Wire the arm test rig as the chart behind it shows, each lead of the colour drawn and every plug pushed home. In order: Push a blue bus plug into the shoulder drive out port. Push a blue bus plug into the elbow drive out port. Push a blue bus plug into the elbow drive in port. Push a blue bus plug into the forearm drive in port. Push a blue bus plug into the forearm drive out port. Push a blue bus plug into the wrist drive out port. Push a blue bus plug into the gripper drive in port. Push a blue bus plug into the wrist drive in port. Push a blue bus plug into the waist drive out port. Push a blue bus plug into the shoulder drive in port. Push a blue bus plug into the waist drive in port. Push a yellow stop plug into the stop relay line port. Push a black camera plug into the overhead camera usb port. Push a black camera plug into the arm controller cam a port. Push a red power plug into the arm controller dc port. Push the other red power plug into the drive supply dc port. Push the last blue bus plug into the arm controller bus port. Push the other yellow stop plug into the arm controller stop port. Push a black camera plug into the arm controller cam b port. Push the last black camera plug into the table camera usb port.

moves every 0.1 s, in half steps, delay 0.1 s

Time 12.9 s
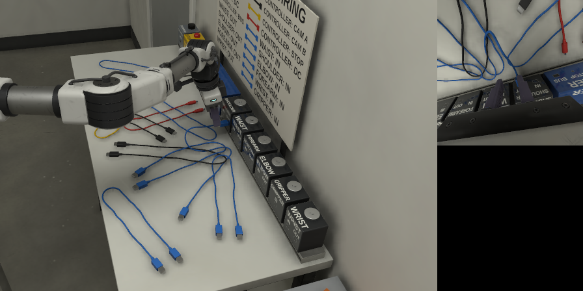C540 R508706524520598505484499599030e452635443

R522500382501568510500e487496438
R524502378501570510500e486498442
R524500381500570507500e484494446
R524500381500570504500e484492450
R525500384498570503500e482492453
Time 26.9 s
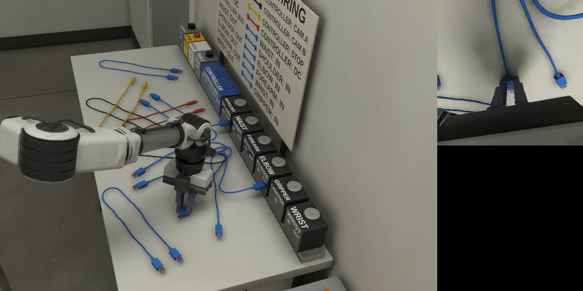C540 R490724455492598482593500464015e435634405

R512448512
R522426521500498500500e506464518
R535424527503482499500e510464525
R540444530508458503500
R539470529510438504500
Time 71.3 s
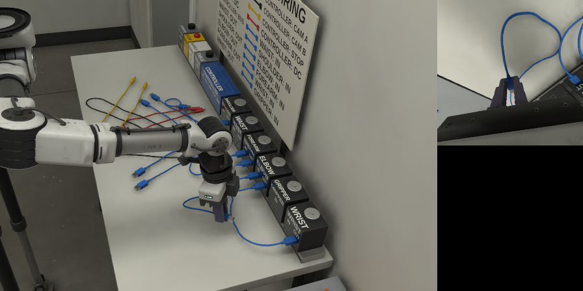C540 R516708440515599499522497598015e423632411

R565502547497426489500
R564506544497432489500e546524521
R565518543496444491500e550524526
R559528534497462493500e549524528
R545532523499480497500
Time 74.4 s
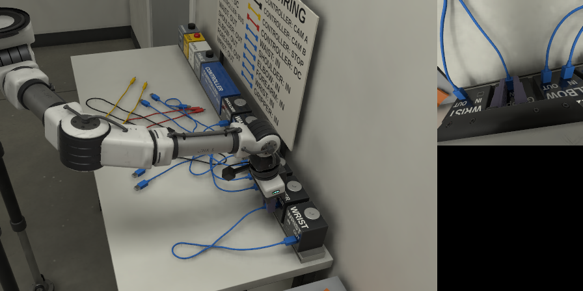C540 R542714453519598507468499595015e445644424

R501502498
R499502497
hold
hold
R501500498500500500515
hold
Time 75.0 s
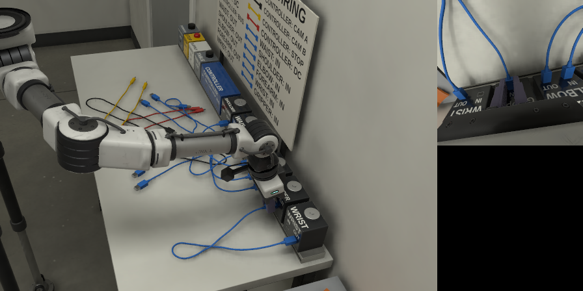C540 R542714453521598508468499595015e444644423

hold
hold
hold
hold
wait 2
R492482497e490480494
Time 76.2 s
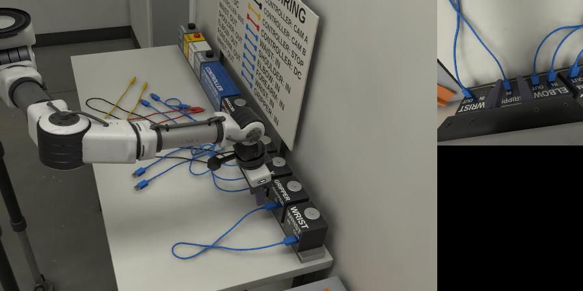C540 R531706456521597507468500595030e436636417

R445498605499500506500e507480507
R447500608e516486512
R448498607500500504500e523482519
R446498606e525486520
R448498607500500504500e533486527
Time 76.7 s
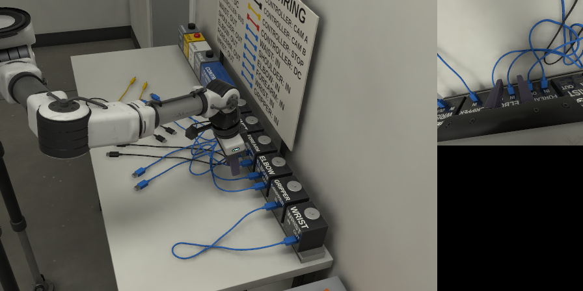C540 R518705483518598506468500595030e439632421

R448498607e534490528
R449498605500500504500e541488537
R447498604e543490541
R447498604500498504500e548492548
R449498605500498504500e550496552
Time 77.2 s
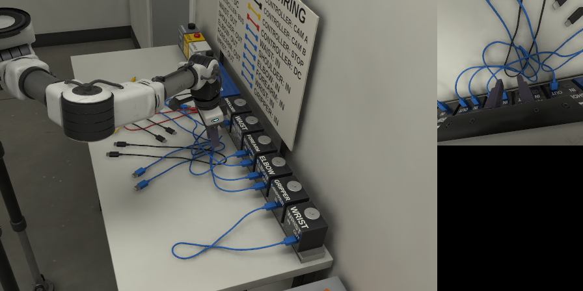C540 R505705509515599505468500595030e450629430

R449498605500500504500e552496560
R448498607e552496565
R446498606498500503500e552494572
R446498606e552498579
R449498605500500504500e549500584
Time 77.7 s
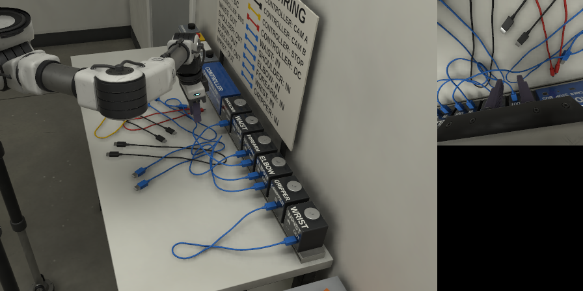C540 R492704535512599504468500595030e463628447

R449496605e545504587
R449498605500500504500e541500594
R448498607
R449498605500500504500
R449498602e526508603
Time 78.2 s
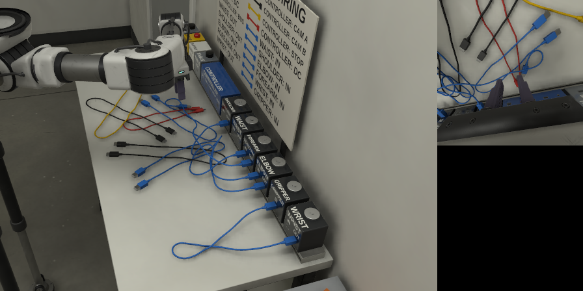C540 R479704562509600503468500595030e473628471

R453512595501500503500e520512597
R462528585501500503500e515518587
R479542553
R494542522
R501528503
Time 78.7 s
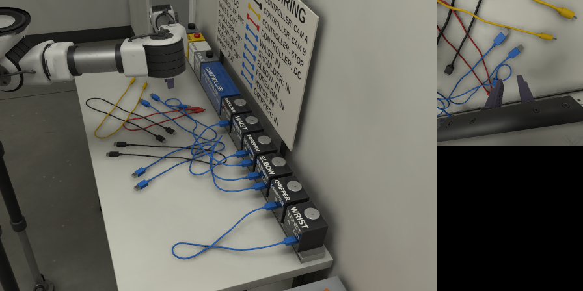C540 R471711579507600503469500595030e476633488

hold
hold
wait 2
R500518500498504499486
R502536501498506499500
R502552504
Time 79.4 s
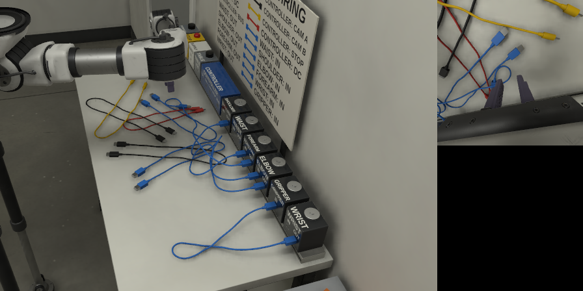C540 R471714579508600502470500595030e477636489

R505552503500504500500e502522508
R502544501
R502528501
R500514500
hold
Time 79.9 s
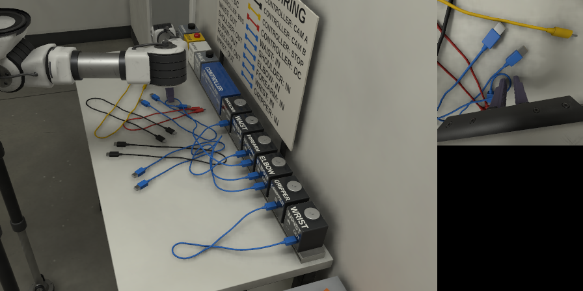C540 R472724579508600502472500596016e477640491

hold
R500502500500500500484
hold
hold
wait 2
R501502498
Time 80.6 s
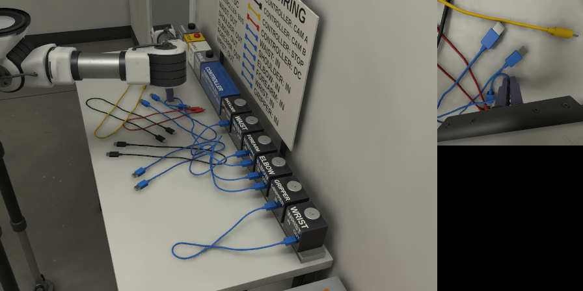C540 R472724579508600502472500596003e477640491

hold
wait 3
R500482500500492500500
R497458501500486500500
R496428500500478500500e496456491
R491412495498476499500
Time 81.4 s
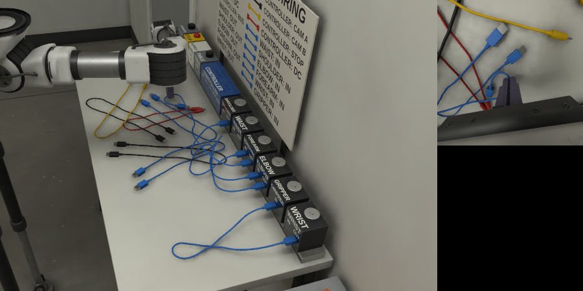C540 R471717579507600503464500593003e477636490

R491396488498476499500
R492394474500478500500
R498406447499480502500e484450434
R504428418499484502500e478456411
R512456397499488502500e472474393
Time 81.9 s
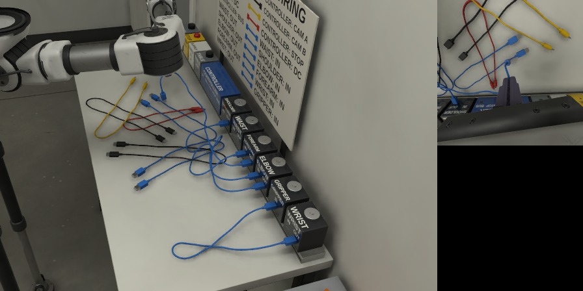C540 R471693569507600504448500585003e473624477

R516480387500492500500e466490385
R517494381498492499500e459502383
R517496381497494501500e451502385
R517494381499494502500e442502389
R519494382499494502500e434502391
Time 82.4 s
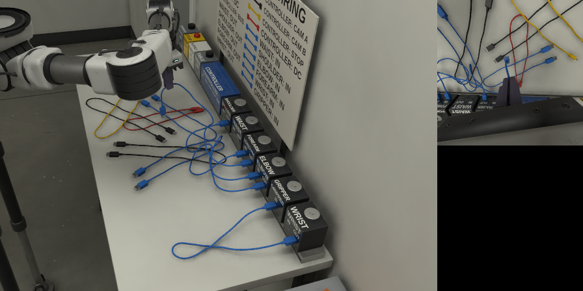C540 R475690540506600505442500581003e462623448

R519494382500494500500e426506395
R517496381498494499500e421510404
R515498380498494499500e415512410
R514498382497492501500e412512418
R510504381499494502500e408516424
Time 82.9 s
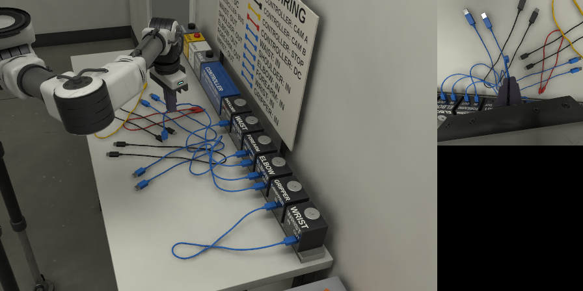C540 R479689511507600505437500578003e441625423

R505510381499494502500e404518431
R500516382500494500500e401522439
R500516382498492499500e404522450
R500518382498492499500e406520458
R500518382499494502500e409518465
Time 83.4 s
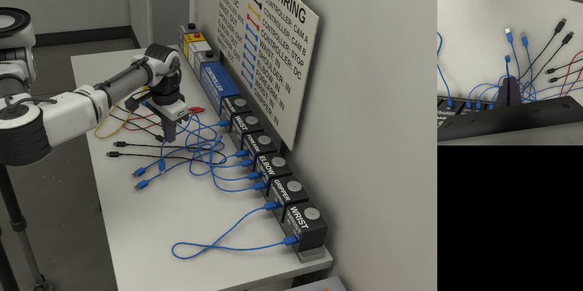C540 R479692481506600505432500574002e417631409

R498518381499494502500
R498518381500494500500
R500520382498492499500e423518483
R501526388498492499500
R508546423498488499500
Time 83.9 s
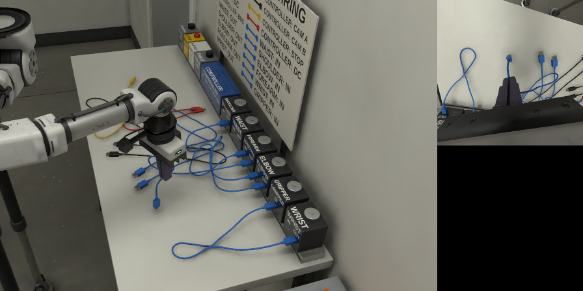C540 R479697452506600506428500569002e397636403

R514570462500484500500
R520578503499482502500
R520576529500484500500e540532504
R519570542498482499500
R519564545499478497500
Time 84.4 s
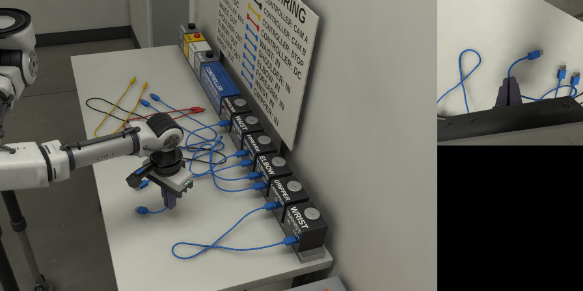C540 R483714450505600507420500560002e399644403

R518554539500478500500
R514542530500480500500
R508524517500488500500
hold
hold
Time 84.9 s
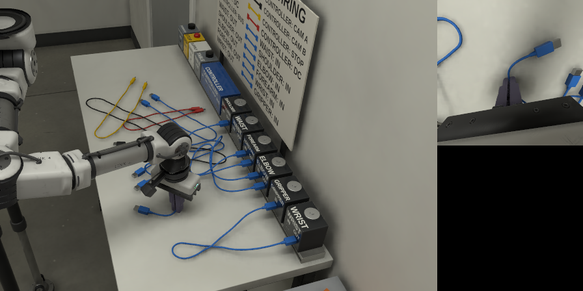C540 R486724458504600507412500547002e408651405

hold
hold
R500500500500500500528
hold
hold
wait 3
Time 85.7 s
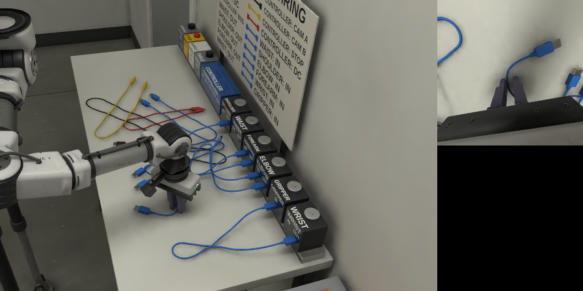C540 R486724458504600507412500547029e408651405

hold
hold
R498498496
R495494490
R494480487
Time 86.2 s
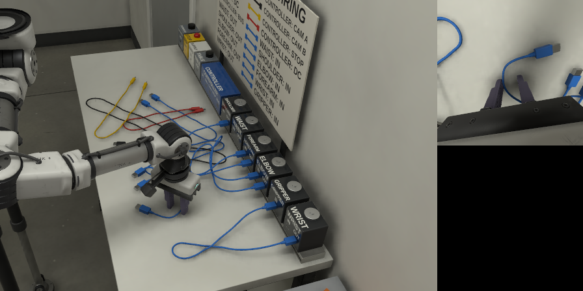C540 R486724457504600507412500547030e407651405

R496460491
R506438499e503462499
R514422504
R523414509
R523416509
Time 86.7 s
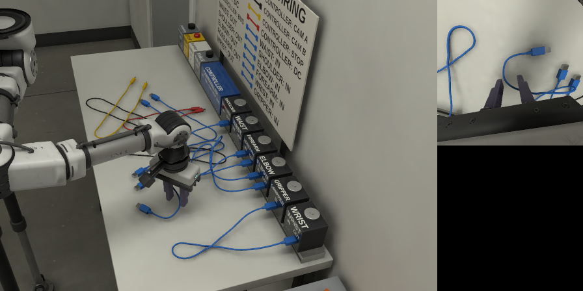C540 R487710456504600507412500547030e408642405

R521426508
R516444505e513468506
R510466504
hold
R502496501
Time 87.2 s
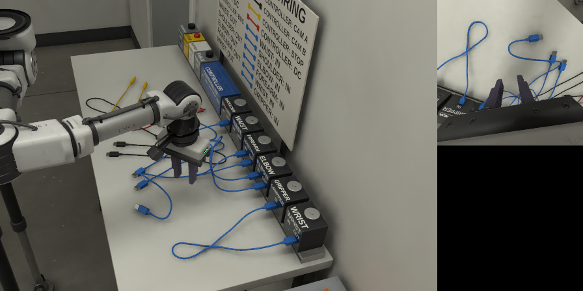C540 R491696458504600507412500547030e411636406

hold
R500500500
hold
hold
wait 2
R487510502500488500488
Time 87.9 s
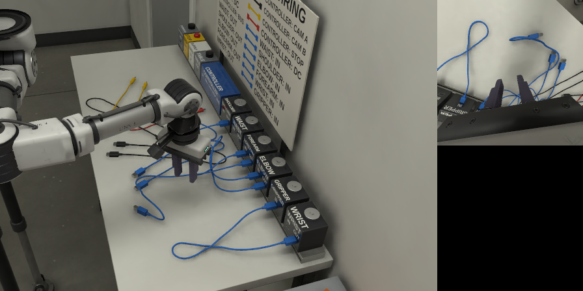C540 R491696458504600507412500547030e411636406

R471522505500474500500
R448540508499456502500
R435550509497442501500e458522488
R425558510499434502500e454526488
R422560513500430500500e451528491
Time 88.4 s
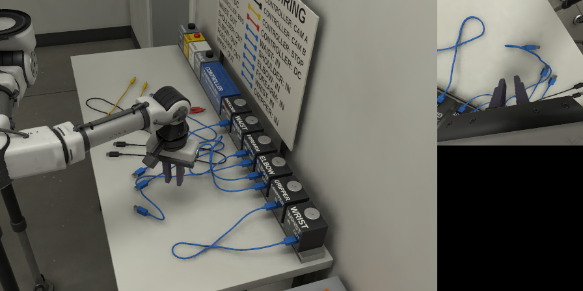C540 R480704460502600507401500516018e403642404

R420560512502428501500e451528491
R424564512502434501500
R447556510502454501500
R471556508500476500500
R491544504
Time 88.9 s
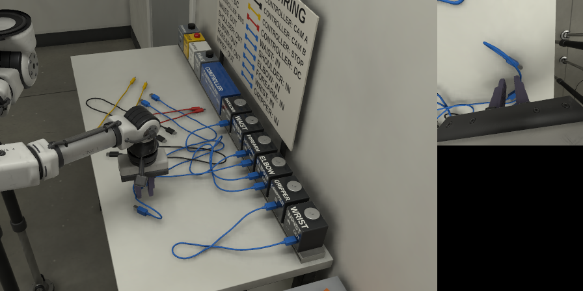C540 R464718462498600508406500467018e394648403

R497530501500498500500
R500518500
R500520500
hold
hold
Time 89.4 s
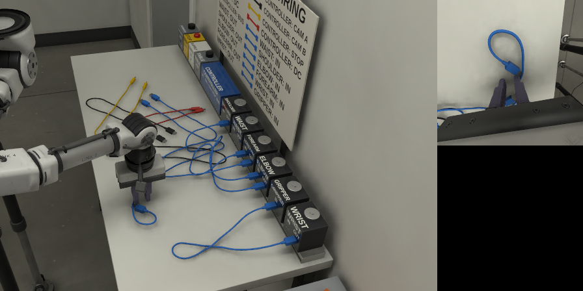C540 R463722463497600507407500463018e394650403

R500500500502500501512
R500482500502496501500
R504466493503478502500
R505460484504456505500
R509468475505440508500e510472499
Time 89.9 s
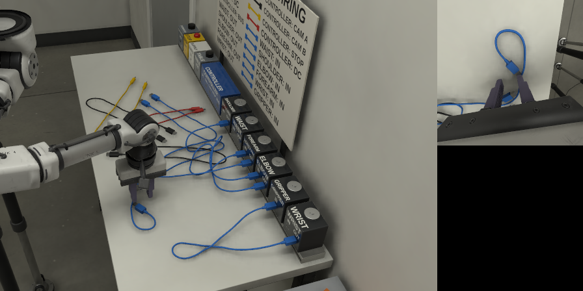C540 R463717461494600507413499450030e395647403

R511478474506432509500
R511484474509430508500
R510486476509434508500
R507488481509450505500
R506490487505464503500
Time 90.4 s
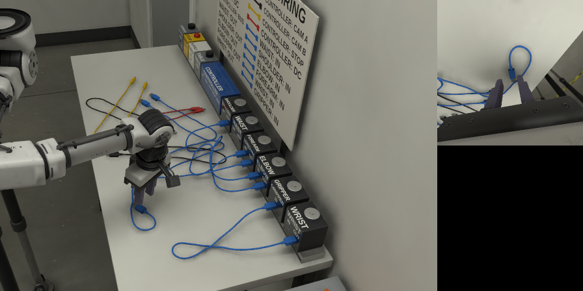C540 R466713455483598508452499412030e398644403

R503496492503482502500e506492501
hold
R500500500500500500500
hold
hold
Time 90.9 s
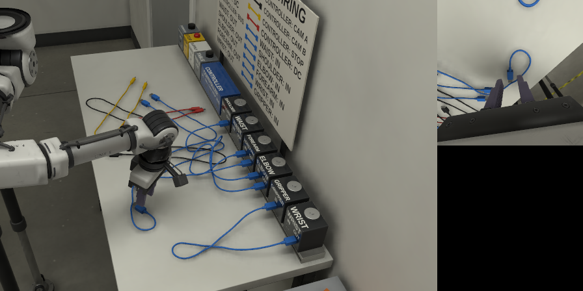C540 R466712454482598508459500409030e399643403

hold
R497506501500504500500
R497514501500510500500
R493522503500520500500
R492530505500524500500
R491538506500524500500
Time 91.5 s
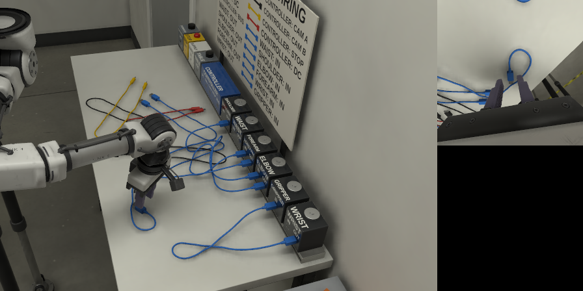C540 R465716455483598510449500414030e397646403

R491542506500522500500
R492540505
R493532503
R496518502
hold
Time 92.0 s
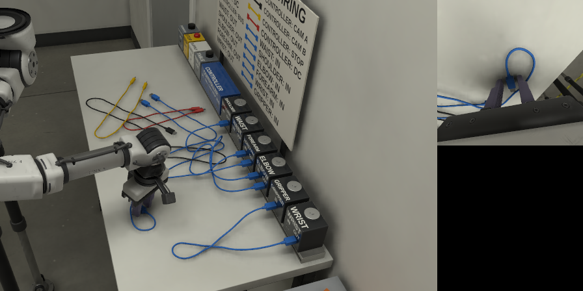C540 R463724456484598512441500419030e396651403

R500504500
hold
hold
R500504500499500502470
hold
hold
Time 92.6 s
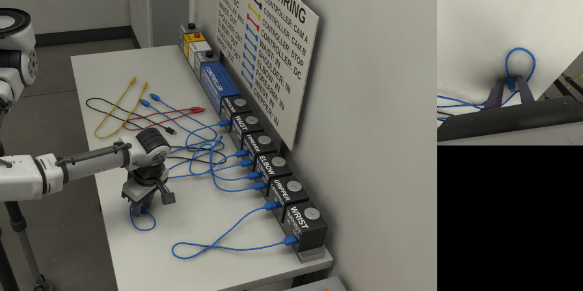C540 R463724456484598512441500419030e396651403

hold
hold
hold
R499494497
R503476495e499480497
R514450492500502500500e506470499
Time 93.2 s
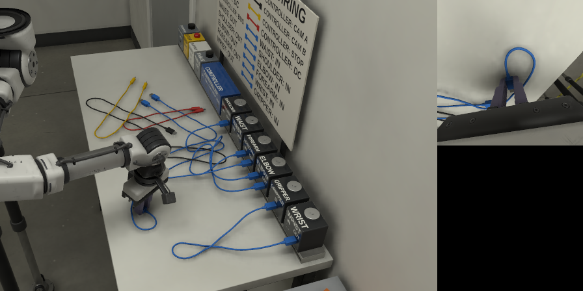C540 R463723456484598512441500419015e396650403

R531426488
R550424484498514499500
R566438480494536499500e536460506
R577460477490556496500
R580476477490568496500
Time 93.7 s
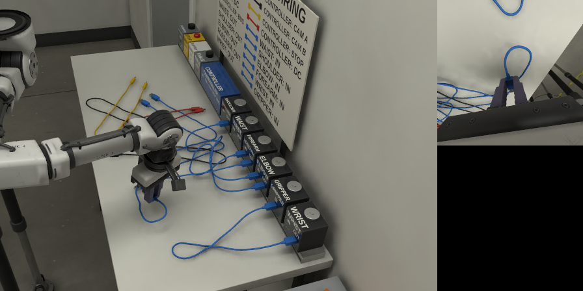C540 R474708452486598511429498430015e403641404

R579486476491572495500
R576492476493574493500e537492509
R577494477494574494500e532486508
R577496477497574493500e536490510
R577500477497574493500e538502511
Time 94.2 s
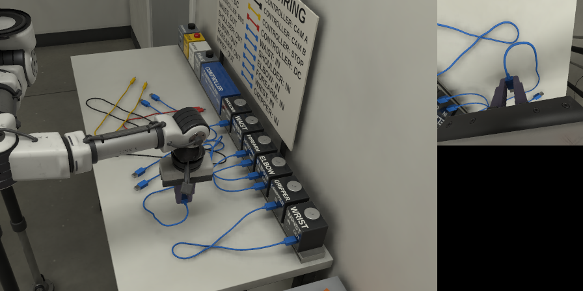C540 R492704447496599510402498479015e411639406

R577498477500574493500e535498512
R576502476500574493500
R576506476501574494500
R577506477504574493500
R577510477507574493500e537508516
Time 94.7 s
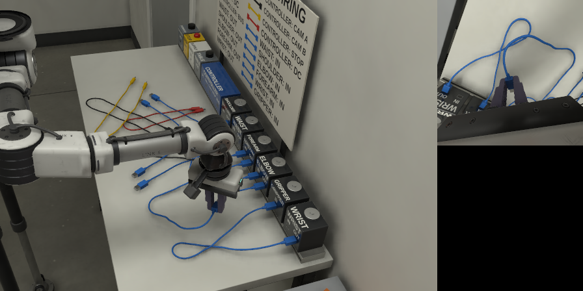C540 R513705440508599509412502548015e423640410

R577510475507574493500e536506518
R576510476508572491500e538506519
R575518481510566492500
R576526488509556494500
R566536496508540495500
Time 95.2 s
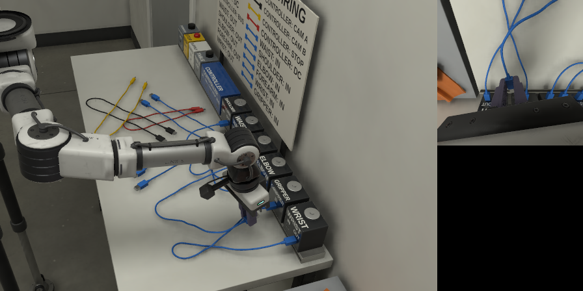C540 R532708435519598508455501589015e433643416

R549534504502520497500
R529526506
R513512506
R502504501500500500500
hold
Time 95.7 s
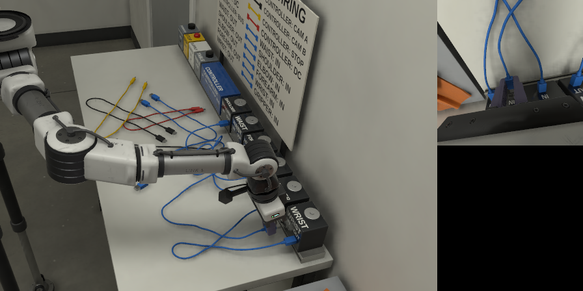C540 R541715436521597507468500595015e439647419

hold
R500500500
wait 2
R514500497
R526500492
R526500495
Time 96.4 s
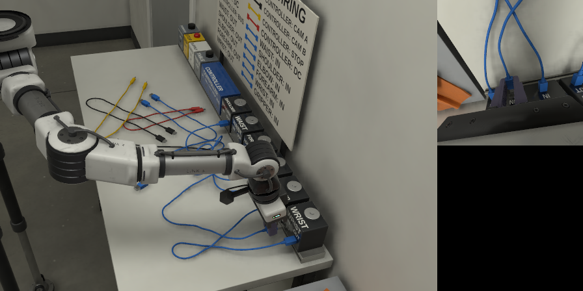C540 R543715435521598507468500595015e441648421

R521500501
R519498507e521496515
R522498506e520494517
R524500508
R524500508
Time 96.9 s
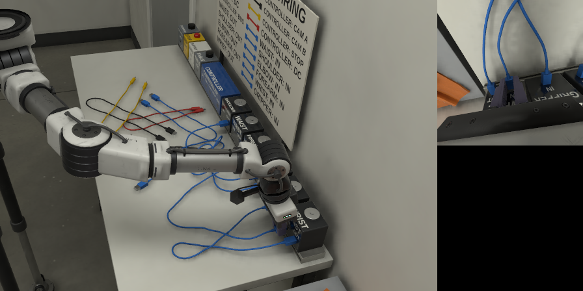C540 R547714435520598507467500595015e446647425

R522500506
hold
hold
R507500500
R501500498
R499500497
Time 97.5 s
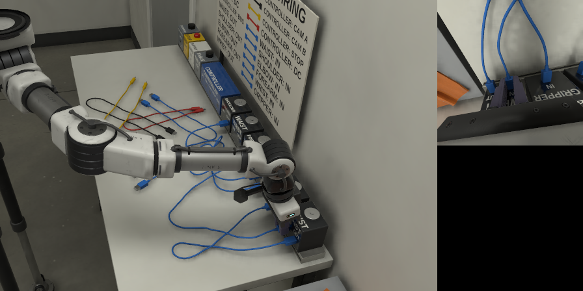C540 R548714436519598507468500595015e447648425

hold
hold
R501500498500500500515
hold
hold
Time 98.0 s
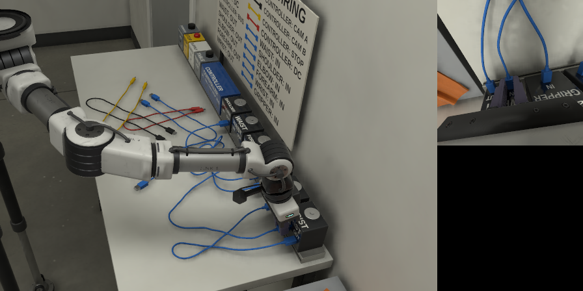C540 R548714436520598507467500595015e446648425

hold
hold
hold
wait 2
R492482497
R482464496500498500500
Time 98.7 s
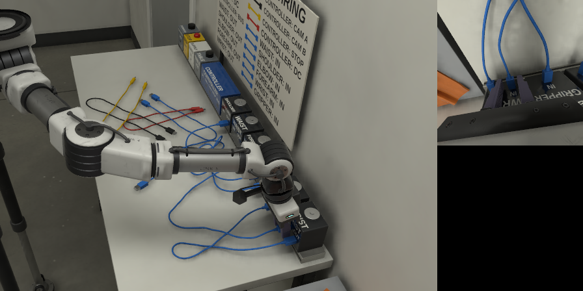C540 R548714436521598507468500595030e446647425

R454454490497490501500
R429464494493476500500e437466454
R423480506487454502500
R433494524483436504500
R441500534482424506500e473490483
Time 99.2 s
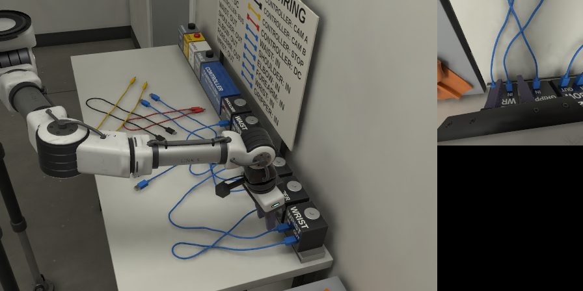C540 R535706435519598506448505585030e434641416

R443502535482422506500e472484485
R441500534484422507500e475484487
R443502535484424507500e480486490
R445500536487424506500e482488491
R443502535486424508500e477486491
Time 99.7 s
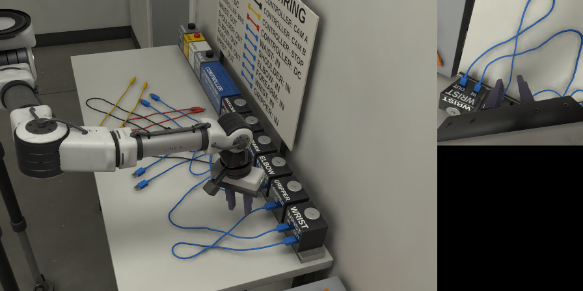C540 R521706444513599502406511533030e428638413

R441500534488424509500e484490492
R444500534488424509500e487490494
R444500534490424508500e484484495
R443504535491422511500e486484496
R443500535491422511500
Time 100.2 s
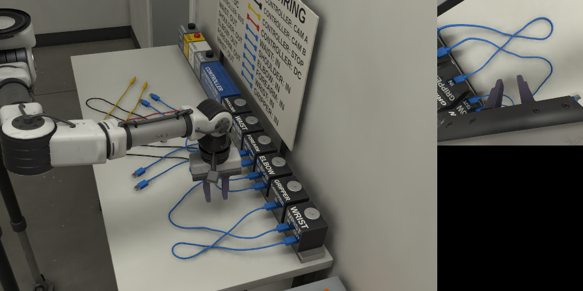C540 R507706453507600497406505468030e423634411

R443498535493424512500
R444500534493424512500
R446500535494422513500e494488499
R443500535496422514500e496486500
R443500535496424514500e499486502
